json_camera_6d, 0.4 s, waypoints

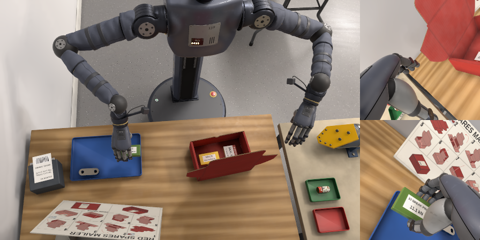R -212 129 1320, 1 51 86, 8 86 -51, 46, tips 16 14 124, 21 75 125, 4 75 125, -13 75 122, -27 90 109. L 451 44 1295, -15 61 78, 37 -70 62, 96, tips 15 12 123, 21 -106 124, 4 -106 125, -13 -106 122, -28 -104 102. Base. Camera 1383, 4 -41 -91
{"right": {"position": [-0.212, 0.129, 1.320], "rotation": [0.997, -0.070, 0.032, 0.077, 0.859, -0.506], "gripper": 0.046, "thumb": [0.016, 0.014, 0.124], "index": [0.021, 0.075, 0.125], "middle": [0.004, 0.075, 0.125], "ring": [-0.013, 0.075, 0.122], "little": [-0.027, 0.090, 0.109]}, "left": {"position": [0.451, 0.044, 1.295], "rotation": [-0.919, -0.375, 0.123, 0.367, -0.697, 0.616], "gripper": 0.096, "thumb": [0.015, 0.012, 0.123], "index": [0.021, -0.106, 0.124], "middle": [0.004, -0.106, 0.125], "ring": [-0.013, -0.106, 0.122], "little": [-0.028, -0.104, 0.102]}, "base": [0.000, 0.000, 0.000]}

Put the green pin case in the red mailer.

{"right": {"position": [-0.069, 0.145, 1.307], "rotation": [0.992, -0.114, 0.051, 0.123, 0.819, -0.560], "gripper": 0.031, "thumb": [0.015, 0.025, 0.123], "index": [0.021, 0.069, 0.124], "middle": [0.004, 0.071, 0.124], "ring": [-0.012, 0.074, 0.121], "little": [-0.027, 0.090, 0.109]}, "left": {"position": [0.452, 0.045, 1.295], "rotation": [-0.919, -0.375, 0.122, 0.367, -0.697, 0.616], "gripper": 0.096, "thumb": [0.015, 0.012, 0.123], "index": [0.021, -0.106, 0.124], "middle": [0.004, -0.106, 0.125], "ring": [-0.013, -0.106, 0.122], "little": [-0.028, -0.104, 0.103]}, "base": [0.000, 0.000, 0.000]}
